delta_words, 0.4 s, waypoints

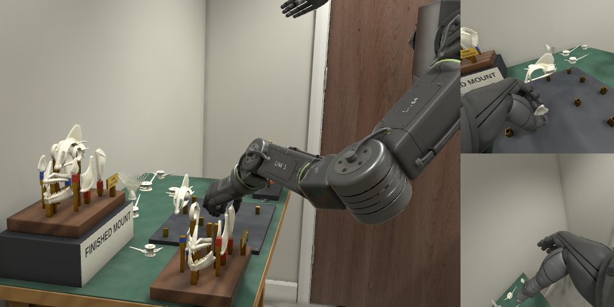R 168 -73 1534, -79 52 -31, -30 11 95, 81, tips 13 -10 103, 18 89 104, 3 90 105, -11 90 102, -24 88 86. L 1 384 1109, 9 87 49, 98 0 -19, 20, tips 12 -23 104, 20 -56 105, 6 -55 105, -8 -34 55, -18 -33 50. Base. Camera 424, 1 22 97, 100 -3 0

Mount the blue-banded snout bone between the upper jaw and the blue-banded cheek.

R right 0 tipaway 0 L right 0 close 15t500492500i500509500m500509500r500500500l500500500
